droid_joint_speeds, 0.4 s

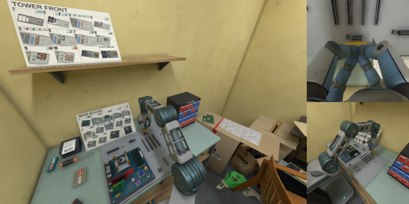R joints 55 -53 41 66 0 70 -47, 649 -155 112, 4 0 -100, 70 71 3, 0, tips 0 -9 156, 9 0 157, 0 10 156, -10 0 156. Torso joints 590. Base. Camera 20 117 739, 76 -44 -48, -50 -87 0

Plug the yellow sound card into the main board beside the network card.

[0.21, -0.57, -0.50, 0.67, 0.03, -0.16, 0.33, 1.00, 0.000, 0.000, 0.000, 0.000, 0.000, 0.000, 0.000, 0.000, 0.000, 0.000, 0.000, 0.000, 0.000, 0.000, 0.000, 0.000]
